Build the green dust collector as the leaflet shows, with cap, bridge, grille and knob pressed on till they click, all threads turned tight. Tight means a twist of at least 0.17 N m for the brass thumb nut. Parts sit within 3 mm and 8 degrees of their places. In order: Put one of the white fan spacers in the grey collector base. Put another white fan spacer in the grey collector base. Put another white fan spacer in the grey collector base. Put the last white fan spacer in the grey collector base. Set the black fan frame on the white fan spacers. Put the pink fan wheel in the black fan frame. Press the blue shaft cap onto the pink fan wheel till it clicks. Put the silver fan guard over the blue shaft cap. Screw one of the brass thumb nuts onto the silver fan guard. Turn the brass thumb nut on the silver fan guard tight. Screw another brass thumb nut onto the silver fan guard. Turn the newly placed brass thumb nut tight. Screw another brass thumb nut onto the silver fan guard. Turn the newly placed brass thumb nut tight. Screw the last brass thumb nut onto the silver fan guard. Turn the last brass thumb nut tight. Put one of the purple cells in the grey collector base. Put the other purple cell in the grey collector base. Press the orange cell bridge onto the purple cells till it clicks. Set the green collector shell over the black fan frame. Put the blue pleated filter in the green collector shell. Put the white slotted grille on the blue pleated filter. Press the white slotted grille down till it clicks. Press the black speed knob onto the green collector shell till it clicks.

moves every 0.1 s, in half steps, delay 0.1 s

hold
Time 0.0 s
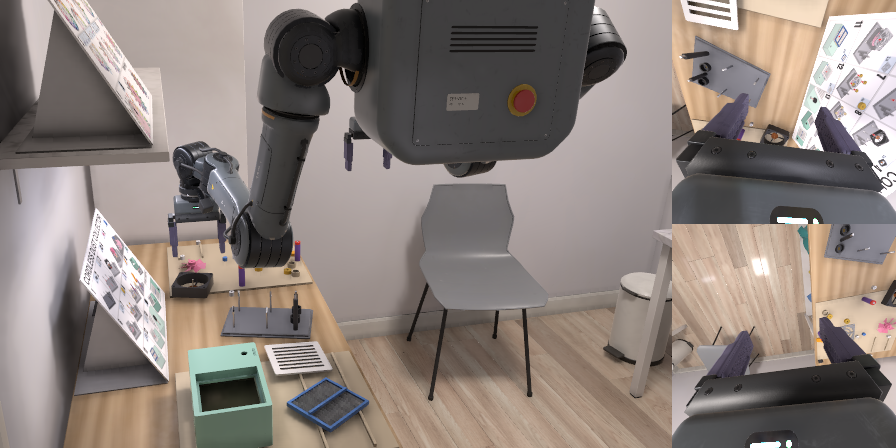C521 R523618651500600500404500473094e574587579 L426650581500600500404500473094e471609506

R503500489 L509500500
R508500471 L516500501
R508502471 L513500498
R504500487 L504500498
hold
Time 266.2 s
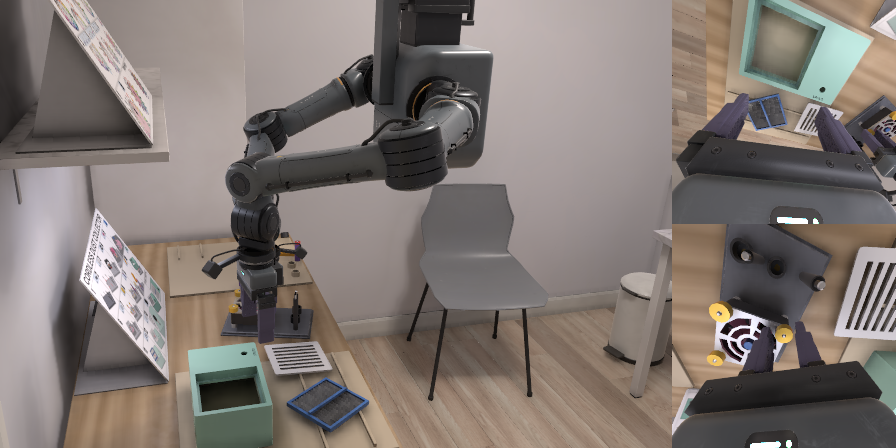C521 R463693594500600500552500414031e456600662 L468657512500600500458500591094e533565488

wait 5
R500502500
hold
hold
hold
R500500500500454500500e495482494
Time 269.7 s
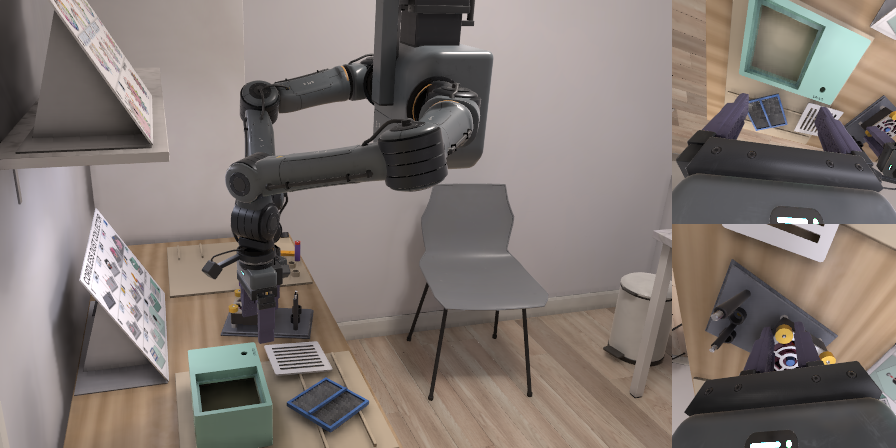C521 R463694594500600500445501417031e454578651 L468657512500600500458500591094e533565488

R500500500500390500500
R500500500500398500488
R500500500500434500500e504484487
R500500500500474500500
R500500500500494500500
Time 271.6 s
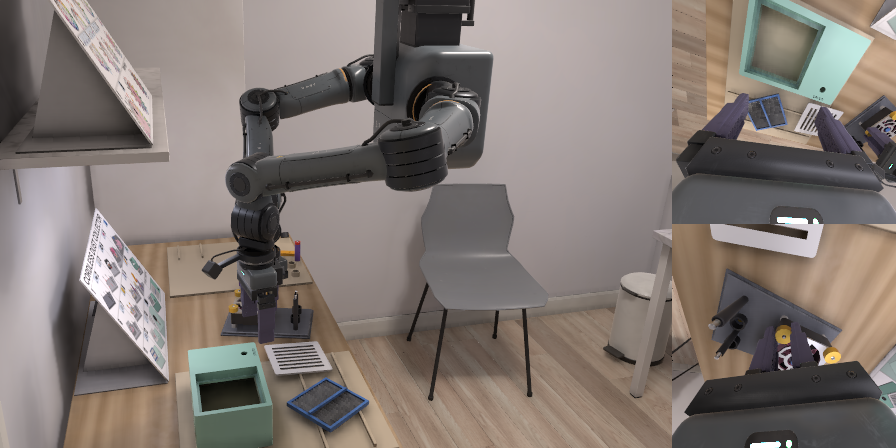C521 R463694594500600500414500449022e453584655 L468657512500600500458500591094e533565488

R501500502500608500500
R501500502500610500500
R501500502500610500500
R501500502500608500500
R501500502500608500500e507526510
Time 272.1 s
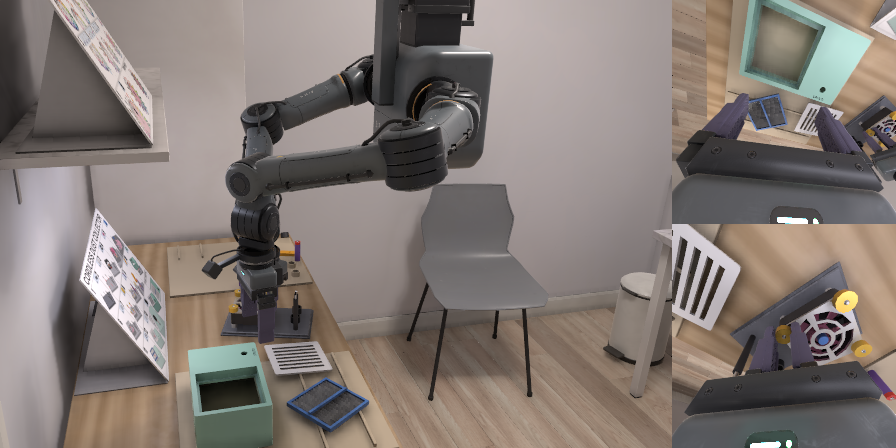C521 R463694594500600500418500558022e455596661 L468657512500600500458500591094e533565488

R501500502500610500500e503510505
R501500502500610500500e500500500
R501500502500610500500e500502500
R501500502500610500500e499498498
R500500500500610500500e500500500
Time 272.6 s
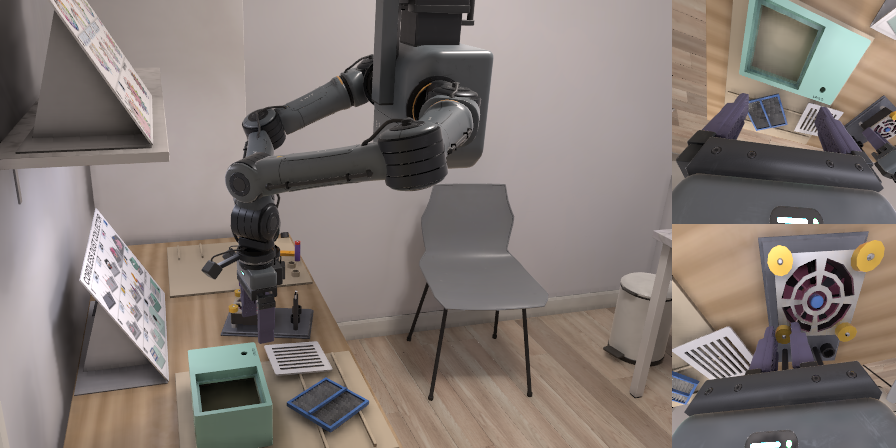C521 R463694594500600500509500600022e455597662 L468657512500600500459500591094e533565488

R500500500500608500500e502502499
R500500500500608500500e501500497
R500500500500610500500e499498498
R500500500500610500500e498496496
R500500500500610500500e500498496
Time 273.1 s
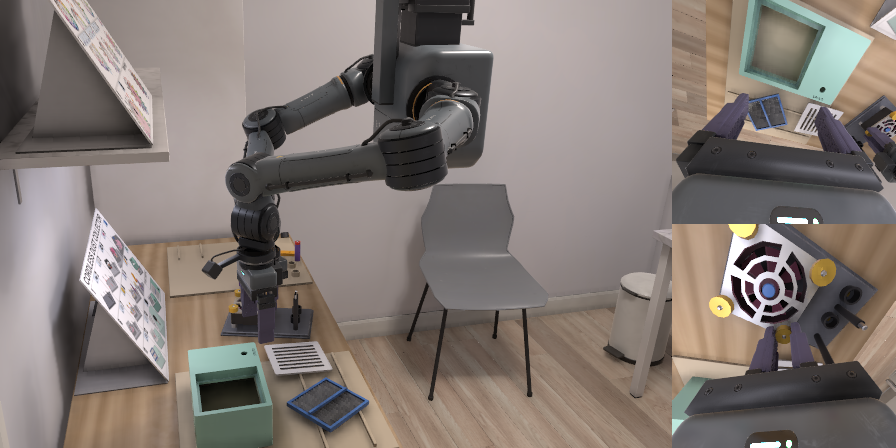C521 R463694594500600500591500542022e455597661 L468658512500600500459500591094e533565488

R500500500500610500500e502502499
R500500500500610500500e501500497
R500500500500610500500e501502497
R500500500500608500500e501502497
R500500500500602500510
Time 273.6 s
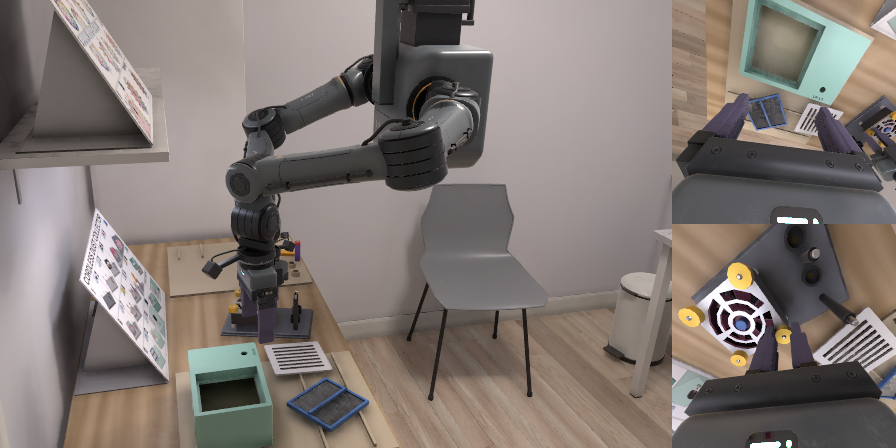C521 R463694594500600500582500443022e455597661 L468657512500600500459500591094e533565488

R500500500500566500508
R500500500500528500500
hold
hold
hold
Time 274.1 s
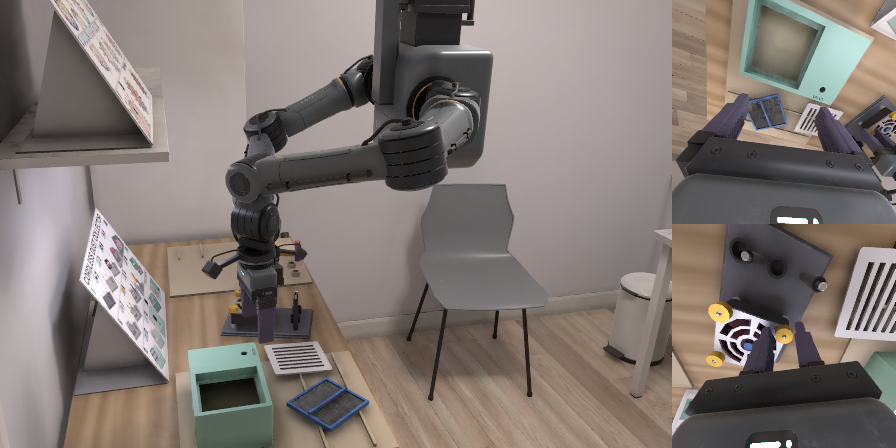C521 R463694594500600500552500415030e456600662 L468657512500600500459500591094e533565488

hold
hold
R500500500500454500500e494482492
R500500500500408500500
R497498499500392500500
R500500500500392500500e493466486
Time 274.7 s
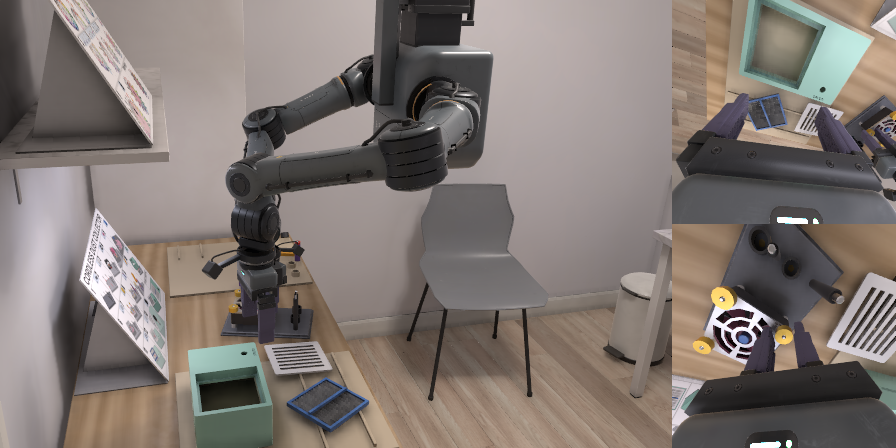C521 R463694594500600500578500437030e455596661 L468657512500600500458500591094e533565488

R502500499500390500500
R500500500500390500500
R500500500500392500500e495464482
R500498500500390500500
R500498500500390500500
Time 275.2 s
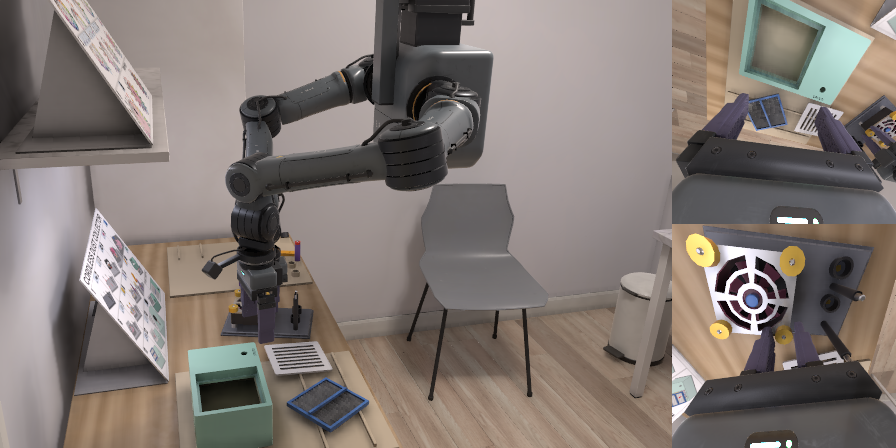C521 R463694594500600500594500535030e453587657 L468657512500600500459500591094e533565488

R500500500500392500500e502462477
R500500500500392500500e502472481
R500500500500390500500e501488493
R501500502500390500500e500496496
R500500500500390500500e500500500
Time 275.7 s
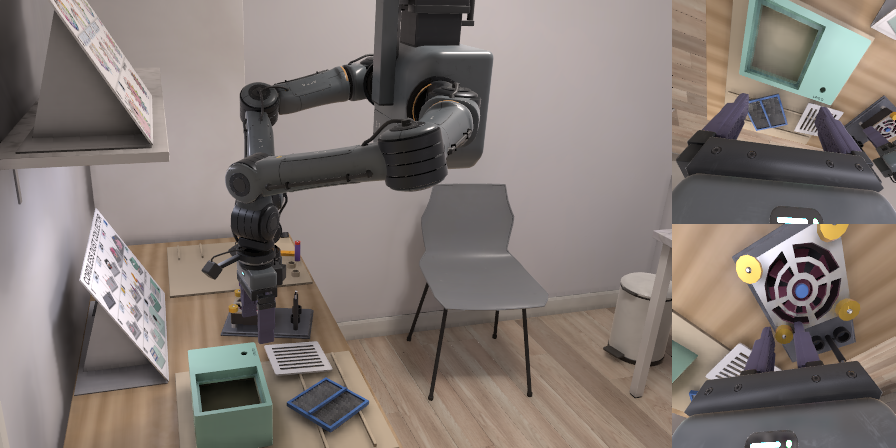C521 R463694594500600500505500600030e453579652 L468657512500600500459500591094e533565488

R500500500500392500500e500504500
R500500500500392500500e500500500
R500500500500390500500e501498497
R500500500500390500500e500500500
R500500500500390500500e500502500
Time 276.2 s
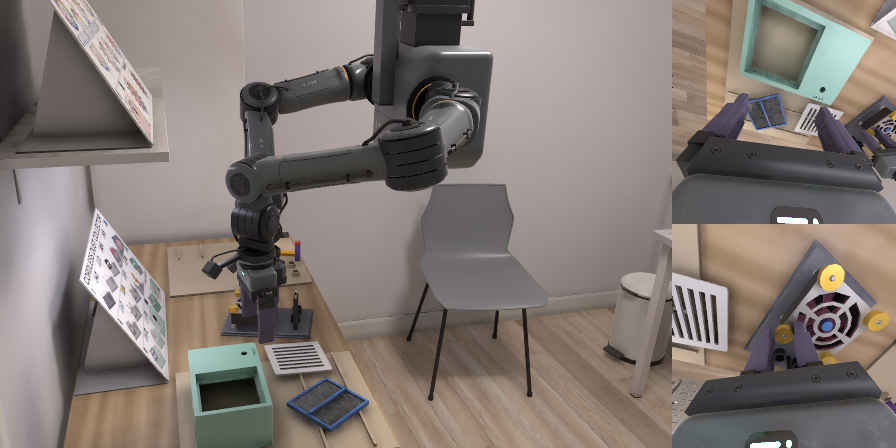C521 R463694594500600500423500563030e453579652 L468657512500600500458500591094e533565488

R500500500500392500500e500500500
R500498500500392500500e500498500
R498500501500390500500e500500500
R500500500502390499500e501502502
R500500500502390499500e502500495
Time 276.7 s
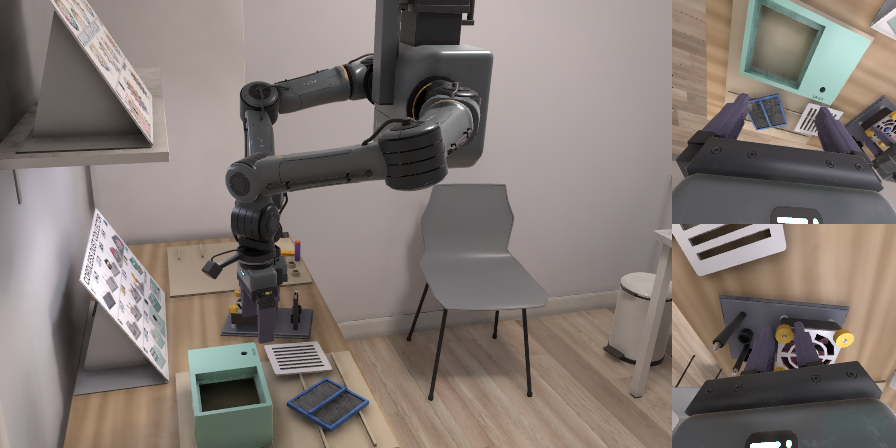C521 R463694594500600500411500455030e454579652 L468657512500600500458500591094e533565488

R500500500499390498500e500496496
R500500500499392498500
R500500500500392500500
R502500499500398500487
R500500500500434500500
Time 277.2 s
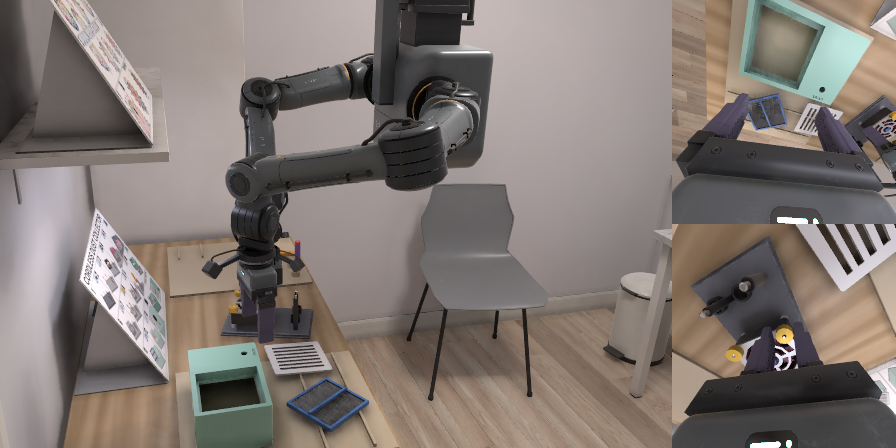C521 R463694594500600501483501401030e454575649 L468657512500600500459500591094e533565488

R498500501500472500500
hold
hold
R500498500500500500500
hold
R500498500500500500490
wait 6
R500496500500544500500
